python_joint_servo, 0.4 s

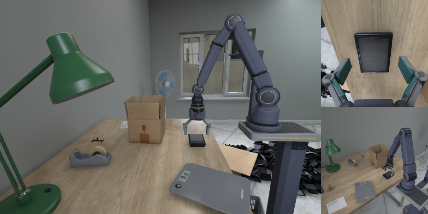R joints 18 22 7 137 -7 21 -97, 385 -59 924, 0 0 -100, 100 1 0, 96. Camera 475 722 1261, 11 -96 -24, -99 -10 -3
arm.servo_j([0.321, 0.385, 0.119, 2.384, -0.116, 0.375, -1.686])
arm.gripper.move(0.096)

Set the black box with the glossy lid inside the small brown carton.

arm.servo_j([0.305, 0.443, 0.099, 2.387, -0.131, 0.313, -1.664])
